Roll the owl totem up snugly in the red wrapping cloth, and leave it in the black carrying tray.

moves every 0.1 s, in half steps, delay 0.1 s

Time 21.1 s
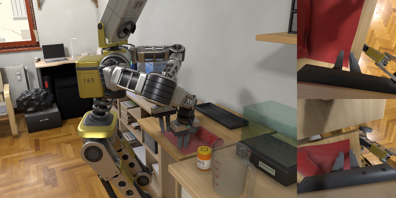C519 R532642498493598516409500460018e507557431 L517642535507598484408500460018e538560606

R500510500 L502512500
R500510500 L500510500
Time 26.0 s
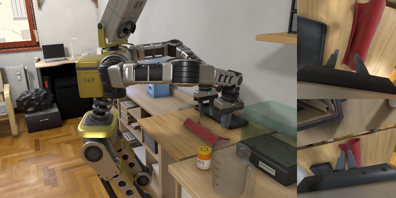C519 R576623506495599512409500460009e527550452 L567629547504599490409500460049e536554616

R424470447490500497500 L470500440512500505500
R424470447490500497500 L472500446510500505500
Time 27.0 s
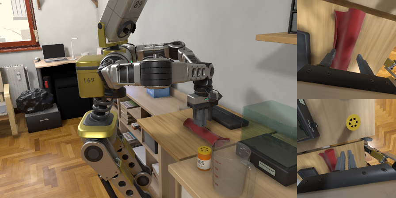C519 R550612486500600500409500460009e505545431 L559629532500600500409500460066e537554598

L498552500
L498550498500502502500
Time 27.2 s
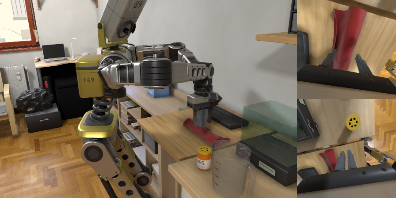C519 R550612487500600500409500460009e505545431 L559633532500600501408500460060e537556597

L500536500
L500530500
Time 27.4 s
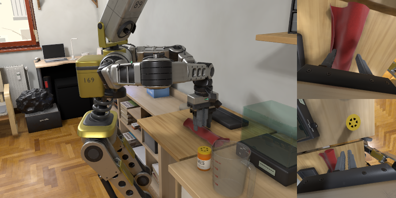C519 R550612486500600500409500460009e505545431 L559638531499600500408499460060e537559596

L498528500
L500516500
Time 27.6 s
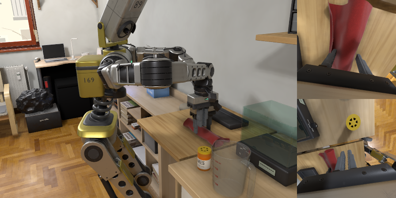C519 R550612487500600500409500460009e505545431 L559641531499600500408499460060e537561596

hold
hold
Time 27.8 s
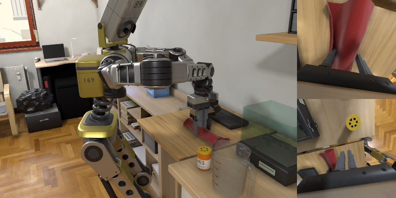C519 R550612486500600500409500460009e505545431 L559643532499600500408500460060e537563595

L500500500500500500460
L500500500500500500460
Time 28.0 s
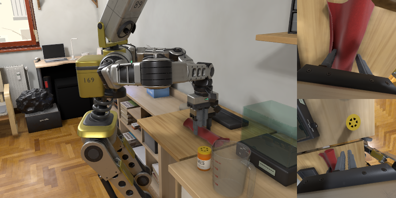C519 R550612487500600500409500460009e505545431 L559642532499600500408500460060e537563595

L500500500500500500460
L500500500500500500490
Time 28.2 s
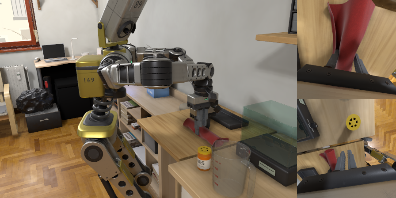C519 R550612487500600500409500459009e505545431 L559643532499600500408500460045e537563595

L500500500500500500490
L500500500500500500490
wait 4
L500464504
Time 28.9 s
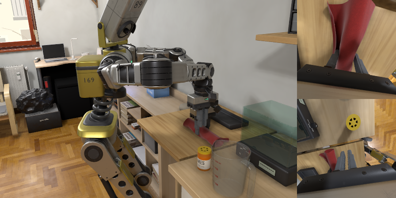C519 R550612487500600500409500459009e505545431 L559643532499600500408500460045e537563595

L503432512
L511436541
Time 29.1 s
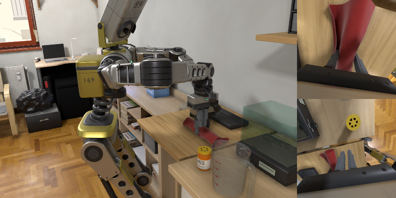C519 R550612486500600500409500460009e505545431 L559640532499600500408500460045e537561596

L519462571500500500500
L526484588
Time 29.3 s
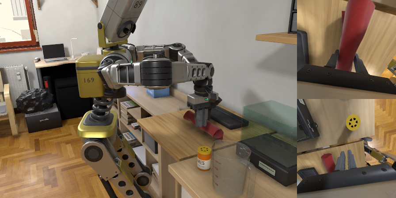C519 R550612486500600500409500460009e505545431 L560632536500600500408500460045e538556601

R500500500 L528496594
L527502596
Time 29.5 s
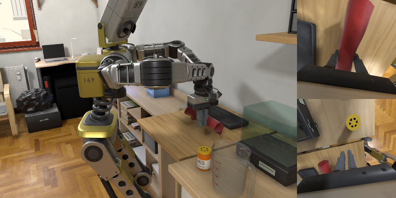C519 R550612487500600500409500459009e505545431 L563630546500600500408500460045e537554610

L528502594
L526502590500502500500e484490561
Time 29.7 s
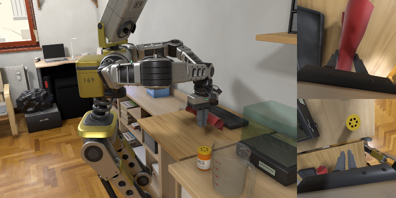C519 R550612486500600500409500460009e505545431 L566631556500600500408500460045e536554619

L522500582e482490555
L512498553e487500537
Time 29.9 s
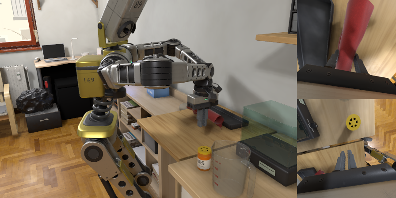C519 R550612486500600500409500460009e505545431 L569631567500600500408500461045e534553626

L506500524502500500500e495502514
hold
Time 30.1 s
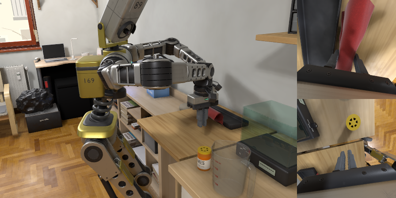C519 R550612487500600500409500459009e505545431 L570631573500600499408499461045e532553631

hold
L500498500
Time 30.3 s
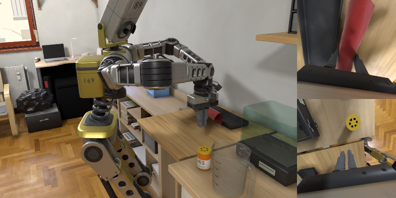C519 R550612486500600500409500460009e505545431 L570631574500600500408500461045e532553631

hold
hold
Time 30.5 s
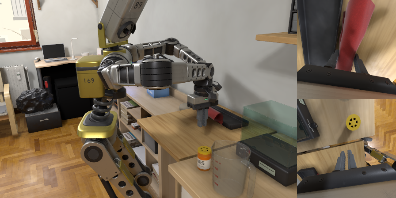C519 R550612486500600500409500460009e505545431 L570631574500600500408500461045e532553631

hold
hold
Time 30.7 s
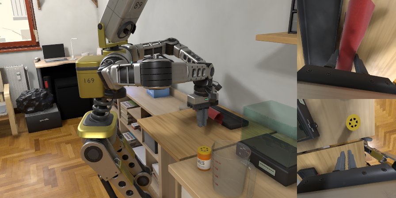C519 R550612486500600500409500460009e505545431 L571631574500600500408500461045e532553631

hold
hold
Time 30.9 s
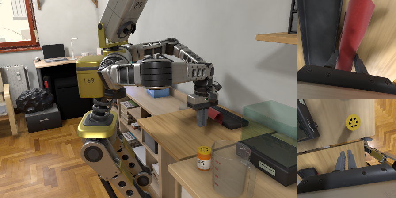C519 R550612486500600500409500460009e505545431 L571631574500600500408500461045e532553631

hold
hold
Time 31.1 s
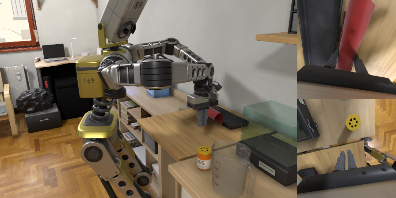C519 R550612486500600500409500460009e505545431 L571631574500600500408500461045e532553631

hold
hold
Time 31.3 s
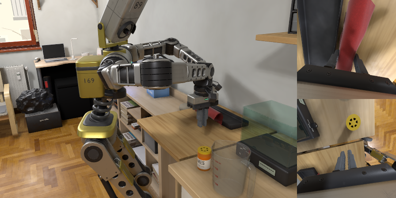C519 R550612486500600500409500459009e505545431 L571631574500600500408500461045e532553631

hold
hold
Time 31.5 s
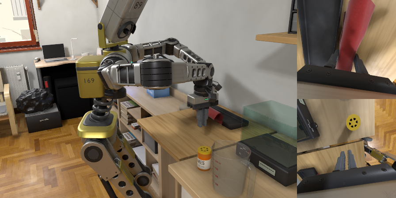C519 R550612486500600500409500459009e505545431 L571631574500600500408500461045e532553631

L527506512
L556514524
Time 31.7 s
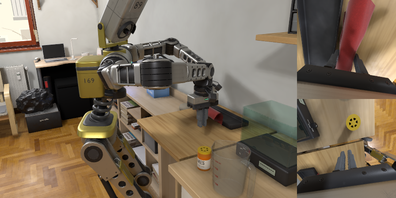C519 R550612486500600500409500459009e505545431 L570631574500600500408500461045e532553631

L564518527
L559516522
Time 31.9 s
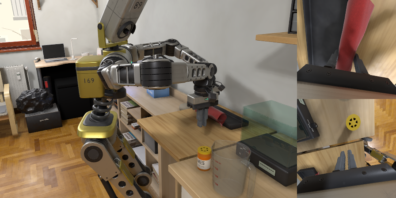C519 R550612486500600500409500459009e505545431 L577633577499600500408500461045e533555629

L549518519
L539520517
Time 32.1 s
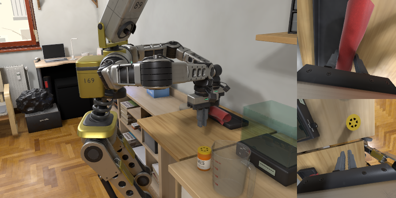C519 R550612486500600500409500459009e505545431 L583635580499600500408499461045e534558627

L533522514
L529518510
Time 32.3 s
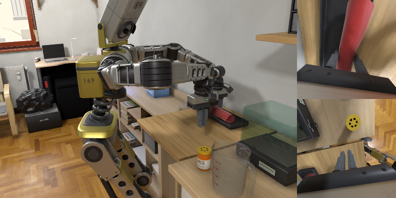C519 R550612486500600500409500459009e505545431 L588637582499600500408500461045e534560625

L525514510
L521512510
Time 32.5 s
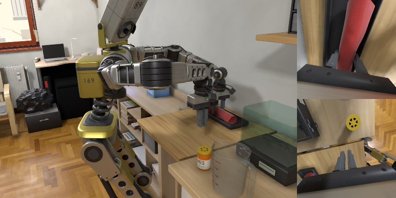C519 R550612486500600500409500459009e505545431 L591639583500600500408500461045e535563622

L516508507
L510502503
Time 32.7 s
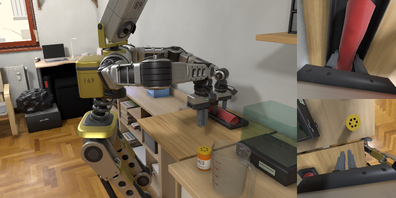C519 R550612486500600500409500460009e505545431 L594641584500600500408500461045e535564621

L504500502
hold
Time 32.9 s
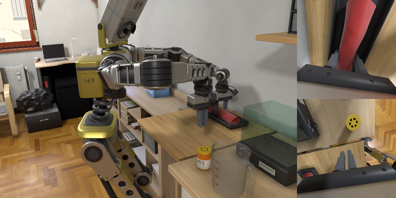C519 R550612486500600500409500460009e505545431 L595641584500600500408500461045e536565620

hold
hold
L500502500500500500513
